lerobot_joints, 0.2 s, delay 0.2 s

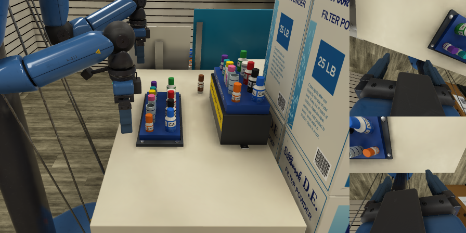R joints -10 -28 135 1 -107 11, 255 -184 143, 0 1 -100, -2 -100 -1, 94. L joints 23 -9 120 0 -111 -23, 347 328 142, 0 -1 -100, 0 -100 1, 94. Torso joints 845. Base. Camera 235 -916 566, 18 85 -50, 98 -20 1
{"right_j1.pos": -9.6, "right_j2.pos": -27.9, "right_j3.pos": 134.5, "right_j4.pos": 0.6, "right_j5.pos": -106.7, "right_j6.pos": 10.7, "right_grip.pos": 100, "left_j1.pos": 22.9, "left_j2.pos": -8.8, "left_j3.pos": 120.0, "left_j4.pos": 0.3, "left_j5.pos": -111.4, "left_j6.pos": -22.9, "left_grip.pos": 100, "t1.pos": 845.0, "forward.pos": 0.0, "left.pos": 0.0, "turn_left.pos": 0.0}

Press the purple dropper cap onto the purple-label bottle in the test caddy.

{"right_j1.pos": -4.8, "right_j2.pos": -31.5, "right_j3.pos": 136.3, "right_j4.pos": 0.1, "right_j5.pos": -104.6, "right_j6.pos": 5.0, "right_grip.pos": 100, "left_j1.pos": 22.7, "left_j2.pos": -8.7, "left_j3.pos": 119.9, "left_j4.pos": 0.1, "left_j5.pos": -111.4, "left_j6.pos": -22.8, "left_grip.pos": 100, "t1.pos": 845.0, "forward.pos": -0.2, "left.pos": 0.0, "turn_left.pos": 0.0}
